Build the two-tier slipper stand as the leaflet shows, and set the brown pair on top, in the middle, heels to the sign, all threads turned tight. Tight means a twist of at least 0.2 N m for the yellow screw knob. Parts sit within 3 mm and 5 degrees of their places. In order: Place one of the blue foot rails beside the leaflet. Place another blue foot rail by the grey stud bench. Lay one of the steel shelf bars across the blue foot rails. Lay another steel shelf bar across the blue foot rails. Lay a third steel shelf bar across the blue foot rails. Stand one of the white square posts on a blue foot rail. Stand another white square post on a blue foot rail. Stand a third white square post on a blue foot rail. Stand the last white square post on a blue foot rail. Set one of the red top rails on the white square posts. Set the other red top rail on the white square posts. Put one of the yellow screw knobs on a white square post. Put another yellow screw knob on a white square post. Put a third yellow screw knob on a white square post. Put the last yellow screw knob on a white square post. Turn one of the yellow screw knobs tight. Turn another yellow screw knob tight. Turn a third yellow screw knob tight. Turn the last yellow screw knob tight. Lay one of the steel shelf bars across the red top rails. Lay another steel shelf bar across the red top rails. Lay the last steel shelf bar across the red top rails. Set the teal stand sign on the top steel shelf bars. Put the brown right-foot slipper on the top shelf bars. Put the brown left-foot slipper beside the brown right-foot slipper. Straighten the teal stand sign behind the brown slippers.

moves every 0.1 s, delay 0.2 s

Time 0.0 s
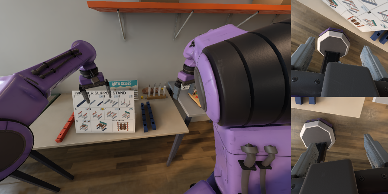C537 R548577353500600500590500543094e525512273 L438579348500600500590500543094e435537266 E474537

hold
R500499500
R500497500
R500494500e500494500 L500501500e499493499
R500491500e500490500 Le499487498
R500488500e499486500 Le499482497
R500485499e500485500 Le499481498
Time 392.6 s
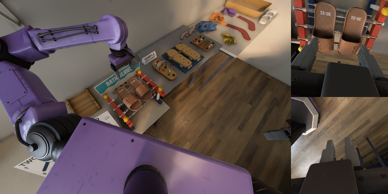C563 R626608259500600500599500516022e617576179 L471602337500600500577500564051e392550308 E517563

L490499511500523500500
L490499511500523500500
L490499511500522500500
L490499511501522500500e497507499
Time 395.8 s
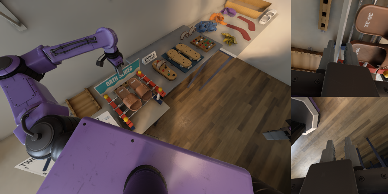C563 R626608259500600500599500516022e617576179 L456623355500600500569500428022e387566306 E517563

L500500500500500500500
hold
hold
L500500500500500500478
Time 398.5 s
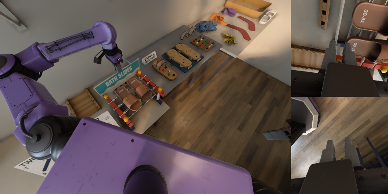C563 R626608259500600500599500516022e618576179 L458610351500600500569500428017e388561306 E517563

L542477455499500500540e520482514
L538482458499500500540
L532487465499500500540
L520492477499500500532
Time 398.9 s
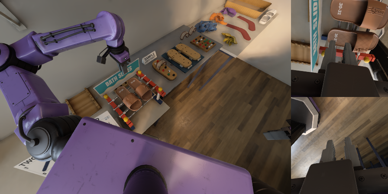C563 R626608259500600500599500516022e617576179 L472600337500600501569501428046e393555311 E517563

L510497489
hold
hold
hold
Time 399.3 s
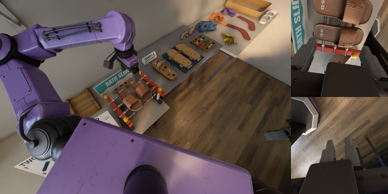C563 R626608259500600500599500516022e617576179 L478598330499600500569500428089e397552313 E517563

hold
hold
R500500500500500500540
R500500500500500500540
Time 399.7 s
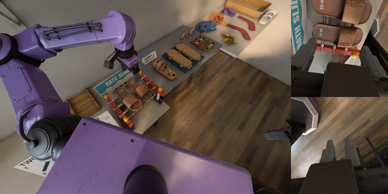C563 R626608259500600500599500516022e617576179 L478598329500600500569500428089e397552312 E517563

R500500500500500500540
R500500500500500500531
hold
hold
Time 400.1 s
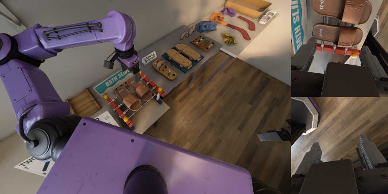C563 R626608259500600500599500516093e617576179 L478598329500600500569500428089e397552312 E517563

hold
hold
hold
hold
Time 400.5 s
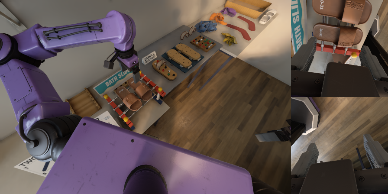C563 R626608259500600500599500516093e617576179 L478598330500600500569500428089e397552312 E517563

hold
hold
hold
hold
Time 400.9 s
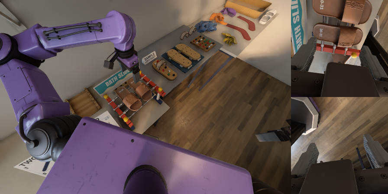C563 R626608259500600500599500516093e617576179 L478598330500600500569500428089e397552312 E517563

done
